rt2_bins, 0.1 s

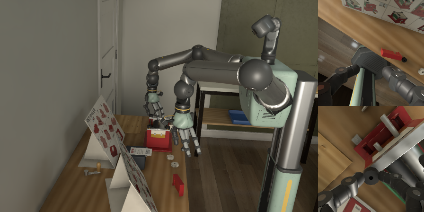R 587 -405 148, -1 0 -100, -79 61 1, 18, tips 0 -18 144, 23 77 145, 0 17 146, -23 78 145. L 440 297 308, -1 0 -100, 50 -87 0, 34, tips 0 27 145, 23 -103 129, 0 -25 147, -23 -103 129. Base. Camera 521 1474 909, 1 -94 -35, -100 -3 6

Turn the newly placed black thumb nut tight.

0 128 128 128 128 128 133 246 128 117 133 128 128 128 128 144 138 128 128 128 128 128 128 128 128 128 188 128 128 128 128 128 128 128 128 128 128 128 128 128 128 128
